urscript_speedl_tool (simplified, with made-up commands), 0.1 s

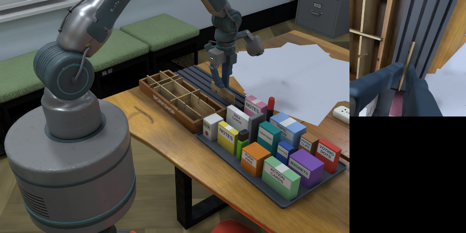R 157 721 1211, 1 100 0, 83 0 56, 10. Base. Camera 1556, -2 58 82, 100 3 0

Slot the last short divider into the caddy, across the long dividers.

speedl(in_tool([-0.001, 0.001, 0.082, 0.00, 0.00, 0.00]), a=5)
rq_move(227)
set_base([0.000, 0.000, 0.00])
